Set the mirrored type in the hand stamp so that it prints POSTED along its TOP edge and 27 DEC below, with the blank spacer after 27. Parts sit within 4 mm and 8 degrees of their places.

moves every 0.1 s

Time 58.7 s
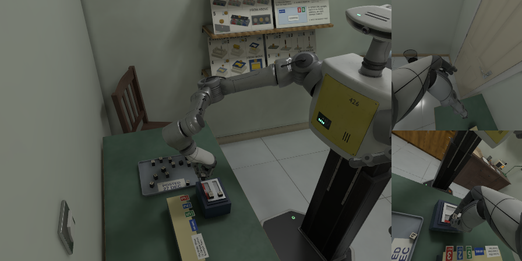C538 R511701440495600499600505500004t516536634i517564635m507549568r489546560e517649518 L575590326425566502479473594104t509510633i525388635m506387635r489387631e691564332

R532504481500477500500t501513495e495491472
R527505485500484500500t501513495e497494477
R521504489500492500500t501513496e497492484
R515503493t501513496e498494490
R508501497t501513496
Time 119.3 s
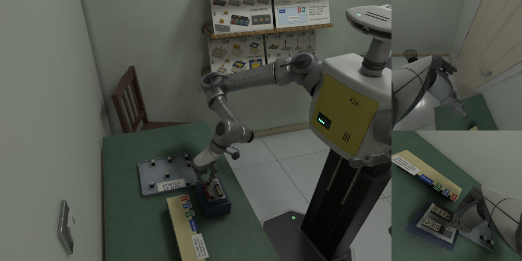C538 R512706439514599504404514476004t516535634i517563636m507548568r489546560e522654533 L575590326425566502479473594104t509510633i525388635m506387635r489387631e691564332

R500504500500500499500t500515495
R501503501t500514496
R501502501t500514496
R500501501t500514496
R499500500t500515495
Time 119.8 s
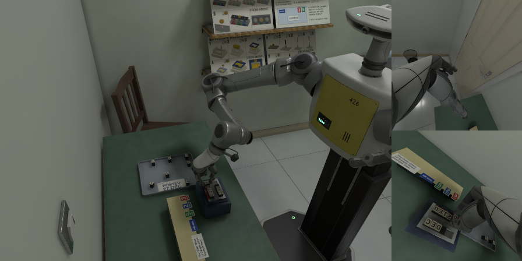C538 R512708439515599504404516476004t516535634i517563636m507548568r489546560e522654533 L575590326425566502479473594104t509510633i525388635m506387635r489387631e691564332

R498500500t500515495
R500501501499500503500t500515495
R502502502498500506500t500514496
R504503502498500508500t500514496
R505503502498500509500t499514496e503506501
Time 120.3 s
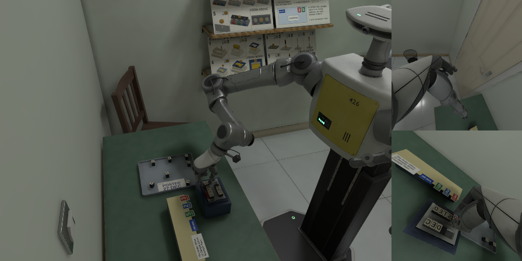C538 R511709439509600502403509475004t516535634i517563636m507548568r489546560e523656534 L575590326425566502479473594104t509510633i525388635m506387635r489387631e691564332

R505503502498500508500t500515495
R504503502498500505500t499515495
Rt499515495
R501501501500500501500t499514496
Rt499514496
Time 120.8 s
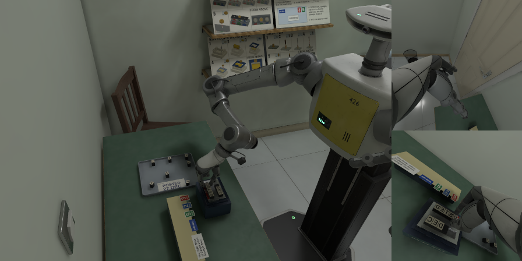C538 R512711439500600500403500475004t516535634i517563636m507548568r489546560e524658534 L575590326425566502479473594104t509510633i525388635m506387635r489387631e691564332

Rt499514496
Rt499512496i502488496
Rt500505499i501496499
Rt500499500i500501500
hold
Ri500501500
Rt500499500
Rt500498500i500502500
Rt499496500i499504500
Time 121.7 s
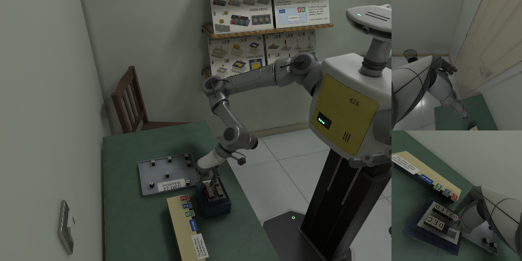C538 R512711439500600500403500475009t515532634i517566636m507548568r489546560e524658534 L575590326425566502479473594104t509510633i525388635m506387635r489387631e691563332

Rm500500501r500500501
Rt500499500i499504500m500500502r500498505
Rt500501500m500499508r500499506
Rm500499505r500499506
Rm499499508r500499506
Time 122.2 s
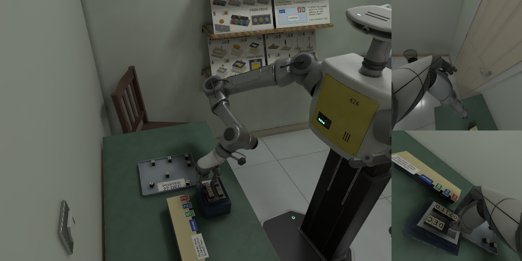C538 R512711439500600500403500475012t515530634i516571636m507547574r489545567e524658534 L575590326425566502479473594104t509510633i525388635m506387635r489387631e691563332

Rm499500506
R501498501r500499503
R501492501
R500486501m500500501
R498479502499496500500
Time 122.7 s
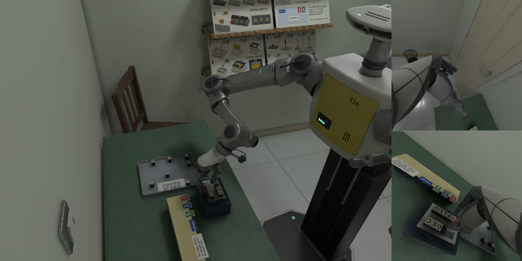C538 R512707439500600500403500475012t515531634i516571636m507547580r489543571e524657534 L575590326425566502479473594104t509510633i525388635m506387635r489387631e691564332

R496475505499491500500
R487478513497482499500
R477486520496473498500e508463550
R471497525495466497500e513460553
R471504525495464496500
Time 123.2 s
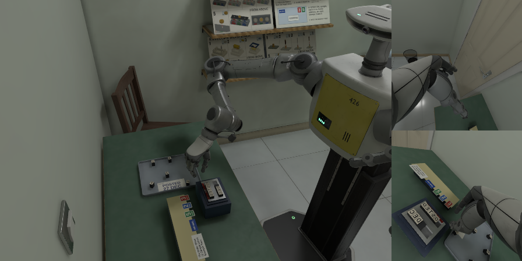C538 R503701447504600496422501437012t515531634i516571636m507547580r489543571e525642551 L575590326425566502480473594104t509510633i525388635m506387635r489387631e691564332

R474510523495464495500
R475513520495464495500
R477516517496467496500
R480517515496471496500
R483519512497475496500
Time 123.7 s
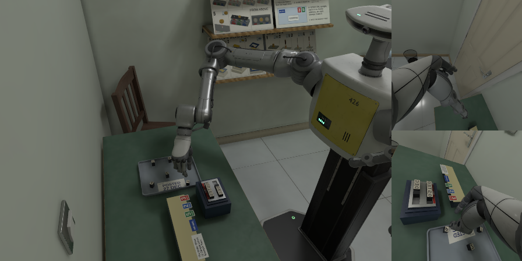C538 R492709455515599496470501405012t515531634i516571636m507547580r489543571e525626556 L575590326425566502479473594104t509510633i525388635m506387635r489387631e691564332

R486522510498477497500
R490522507499480497500
R494520506500486498500
R497514504500493499500
R499507502
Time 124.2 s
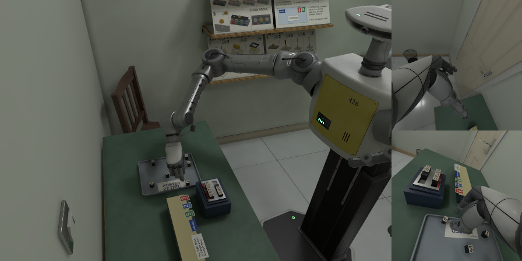C538 R487719458519598498494500400012t515531634i516571636m507547580r489543571e522632549 L575590326425566502479473594104t509510633i525388635m506387635r489387631e691564332

hold
hold
R501499501
R504501501
R510505500500499500500
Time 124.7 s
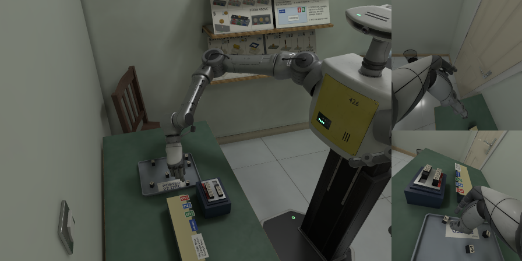C538 R488719458519598499494500400012t515531634i516571636m507547580r489543571e522632549 L575590326425566502479473594104t509510633i525388635m506387635r489387631e691564332

R514511499
R513515499500499500500
R508516500
R504513500
R501509500
